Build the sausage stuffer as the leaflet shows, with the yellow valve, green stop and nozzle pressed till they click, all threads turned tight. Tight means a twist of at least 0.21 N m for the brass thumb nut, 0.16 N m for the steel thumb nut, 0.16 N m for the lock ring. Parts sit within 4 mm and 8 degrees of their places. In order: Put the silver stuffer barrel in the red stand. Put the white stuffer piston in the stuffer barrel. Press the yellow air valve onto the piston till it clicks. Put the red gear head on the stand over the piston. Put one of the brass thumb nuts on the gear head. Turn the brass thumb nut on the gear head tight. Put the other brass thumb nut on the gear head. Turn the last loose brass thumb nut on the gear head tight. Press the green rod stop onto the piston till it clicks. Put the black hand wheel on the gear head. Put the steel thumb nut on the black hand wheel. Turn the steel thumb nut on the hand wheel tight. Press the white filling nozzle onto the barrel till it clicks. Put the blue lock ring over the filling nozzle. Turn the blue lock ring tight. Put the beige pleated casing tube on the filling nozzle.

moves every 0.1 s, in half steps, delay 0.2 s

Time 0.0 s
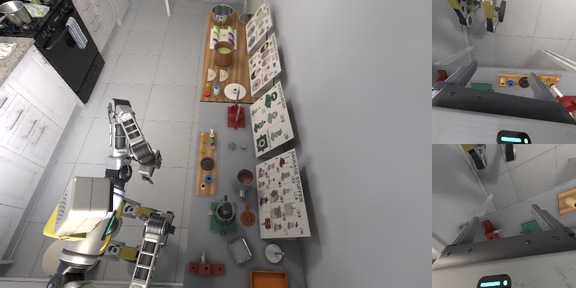C561 R452743270500600500520500598110e435698200 L433720332500600500520500598110e394679391

hold
R500496500 L500496500
R500484500e500484500 L500484500e500484500
R500470500e500468500 L500470500e500468500
R500458500e500458500 L500458500e500458500
R500448500e499454501 L500448500e500454497
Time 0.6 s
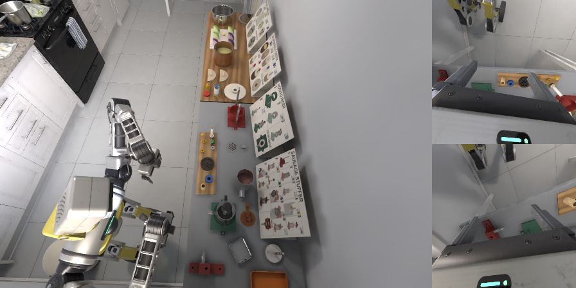C561 R452740270500600500520500598110e435696200 L433718332500600500520500598110e394678391

R500448500e499454501 L500448500e500454497
R500456500e500458500 L500458500e500458500
R500460500e500460500 L500460500e500458500
R500462500e500460500 L500460500e500460500
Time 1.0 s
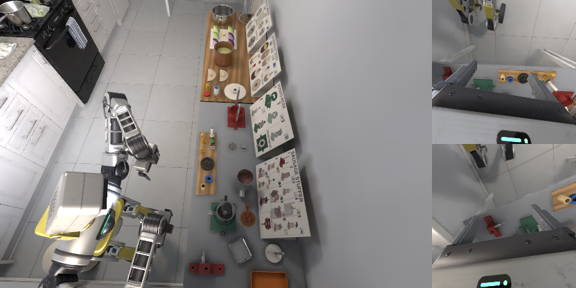C561 R452729270500600500520500598110e435686201 L433707332500600500520500598110e394668391

R500462500e500460500 L500460500e500460500
R500460500e500460500 L500460500e500460500
R500460500e500460500 L500460500e500460500
R500464500e500462500 L500466500e501462501
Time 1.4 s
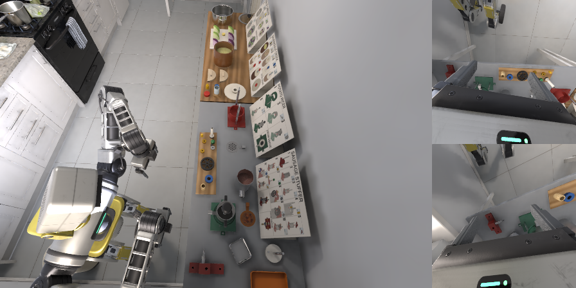C561 R452721270500600500520500598110e435677201 L433698332500600500520500598110e394659391

R500476500e501468499 L500478500e502468504
L500492500
L500498500
hold
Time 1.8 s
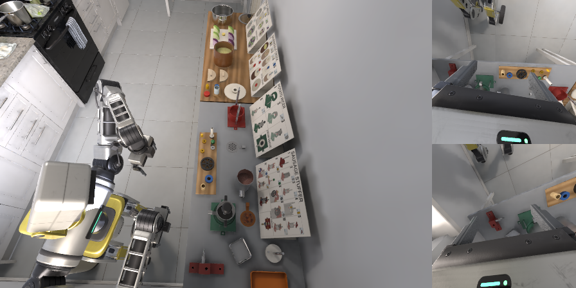C561 R452714270500600500520500598110e435669201 L433692332500600500520500598110e394651391

hold
hold
B500500501
B500500507
B500500517
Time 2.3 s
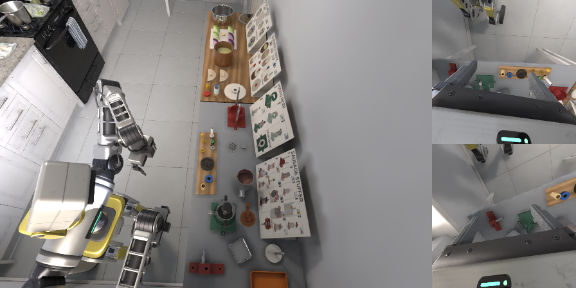C561 R452714270500600500520500598110e435669200 L433692332500600500520500598110e394651391

B500500529
B500500540
L499500501 B500500550
R500500503 B500500559
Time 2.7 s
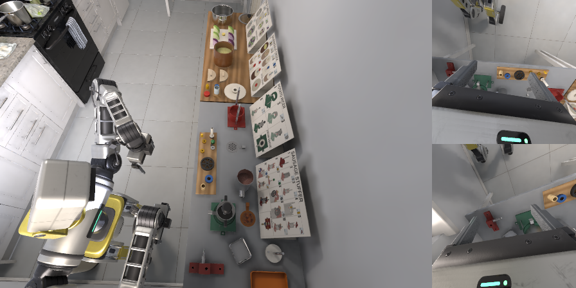C561 R452714274500600500515500599110e439669204 L431692335500600500515500599110e388651392

B500500566
B500500571
B500500574
B500500576
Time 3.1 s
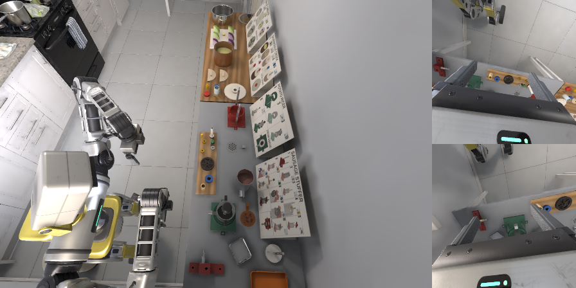C561 R451714292500600500495500600110e454669222 L418692347500600500495500600110e362651394

B500500577
L499500501 B500500576
B500500572
B500500566
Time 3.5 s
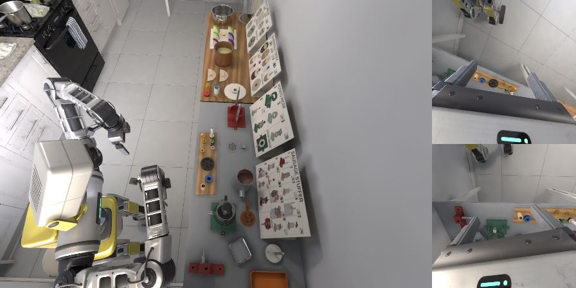C561 R447714308500600500475500597110e462669239 L403692356500600500475500597110e342651392

B500500559
B500500552
L501500499 B500500542
B500500531
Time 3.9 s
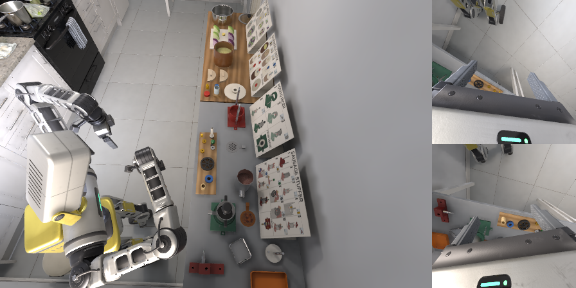C561 R439714324500600500456500590110e468669259 L386692362500600500456500590110e319651384

R501498499 B500500520
L503498500 B500500510
R501500499 B504500508
B512500518
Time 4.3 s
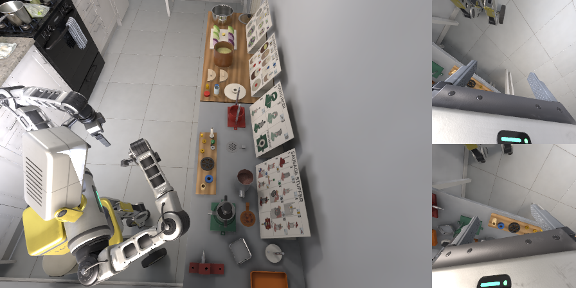C561 R434714331500600500447500585110e470669269 L378692363500600500447500585110e309651379

B520501534
L502502504 B528501548
B535502559
R499500501 B539502566
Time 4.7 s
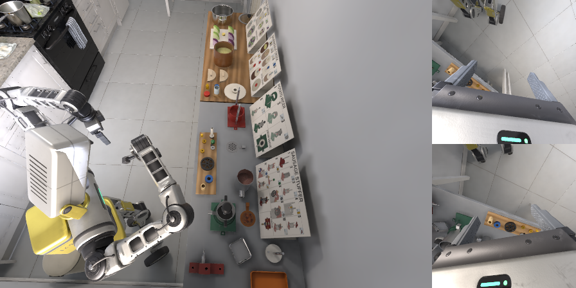C561 R435714339500600500440500580110e477669284 L377692367500600500441500580110e306651377

B541503571
B542503572
L497500500 B541503569
B537502563
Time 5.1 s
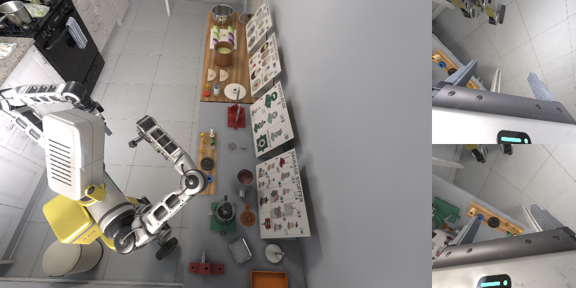C561 R435714363500600500425500566110e487669318 L372692378500600500425500567110e300651373

B532501555
B525501544
B518501530
L501500499 B509501515
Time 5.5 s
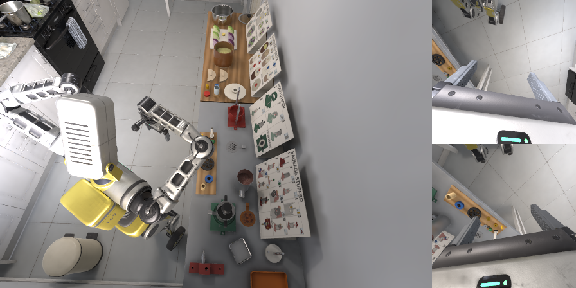C561 R431714382500600500415500553110e490669341 L366692386500600500415500553110e297651370

R501500499 B502500502
B501500491
B503500481
B506500472
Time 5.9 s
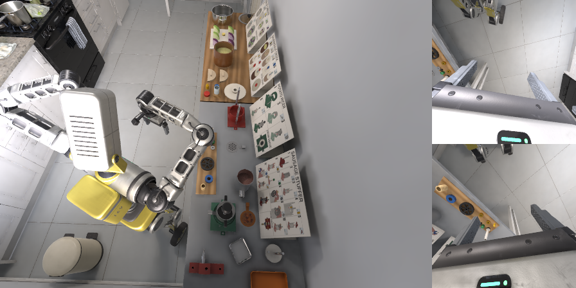C561 R429714388500600500412500548110e490669351 L364692389500600500412500548110e297651369

R501500501 L503500503 B508499464
B509499457
R503500497 B510499449
B512500442
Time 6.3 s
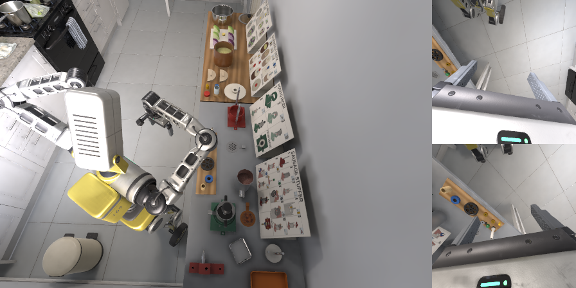C561 R436714387500600500417500555110e495669345 L372692393500600500417500555110e303651378

R501500501 B514500436
R501500501 B514499431
L501500501 B515499426
L501500499 B515499423
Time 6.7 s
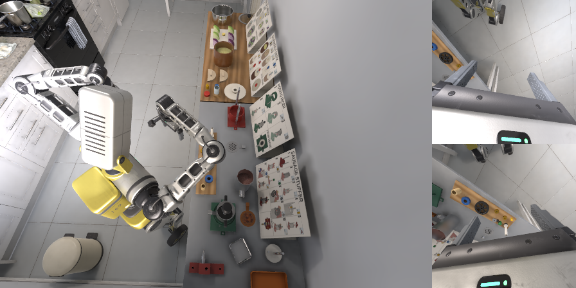C561 R455714382500600500429500571110e504669327 L393692401500600500429500571110e325650403

B516499421
B516498419
R501500499 B516499419
B516499420
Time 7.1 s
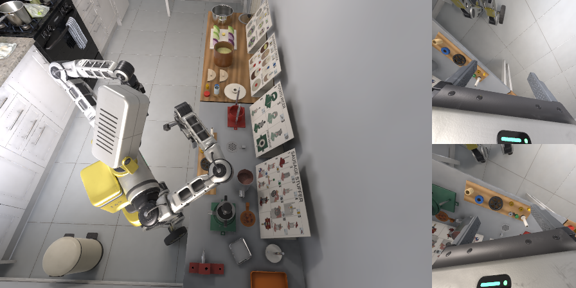C561 R474714371500600500448500585110e509669306 L418692405500600500448500585110e353650423

B516499422
B515499424
B514499428
B514499433
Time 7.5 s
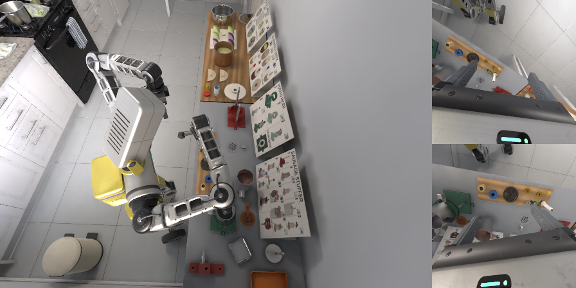C561 R491714356500600500470500595110e509669284 L445692402500600500470500595110e386650435

B513499439
B511499445
R499500501 B509500453
B508500461
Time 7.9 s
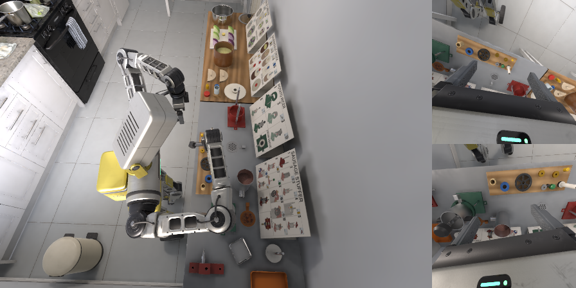C561 R501714343500600500487500599110e507669271 L464692396500600500487500599110e407650439

B506500469
B505500477
B503500486
R499500501 L497500503
